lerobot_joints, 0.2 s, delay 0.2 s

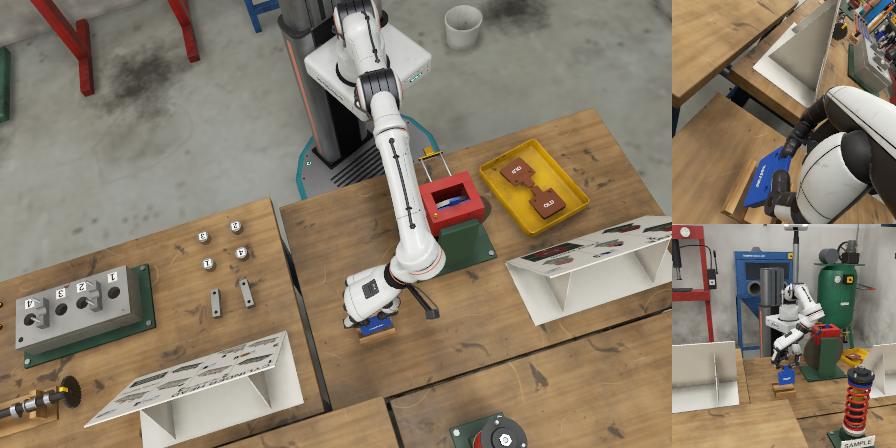R joints 30 69 32 -65 92 64, 684 -508 155, 1 0 -100, -40 -92 0, 7, tips 24 45 154, 26 84 157, 9 62 91, -14 58 82, -31 58 74. Torso joints 511. Camera 1025 -675 1440, -42 19 -89, 63 76 -14
{"j1.pos": 29.9, "j2.pos": 68.5, "j3.pos": 32.0, "j4.pos": -65.1, "j5.pos": 92.4, "j6.pos": 64.1, "grip.pos": 5, "thumb_x.pos": 24.5, "thumb_y.pos": 45.3, "thumb_z.pos": 154.3, "index_x.pos": 25.5, "index_y.pos": 84.4, "index_z.pos": 156.9, "middle_x.pos": 9.1, "middle_y.pos": 62.0, "middle_z.pos": 91.1, "ring_x.pos": -14.0, "ring_y.pos": 58.1, "ring_z.pos": 81.8, "little_x.pos": -30.5, "little_y.pos": 58.2, "little_z.pos": 73.5, "t1.pos": 511.4}

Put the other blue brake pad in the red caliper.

{"j1.pos": 30.4, "j2.pos": 52.2, "j3.pos": 48.3, "j4.pos": -56.9, "j5.pos": 75.6, "j6.pos": 52.0, "grip.pos": 0, "thumb_x.pos": 26.5, "thumb_y.pos": 59.5, "thumb_z.pos": 148.7, "index_x.pos": 28.3, "index_y.pos": 69.5, "index_z.pos": 148.9, "middle_x.pos": 9.1, "middle_y.pos": 63.6, "middle_z.pos": 89.9, "ring_x.pos": -14.5, "ring_y.pos": 60.6, "ring_z.pos": 79.5, "little_x.pos": -30.2, "little_y.pos": 58.5, "little_z.pos": 72.6, "t1.pos": 511.4}
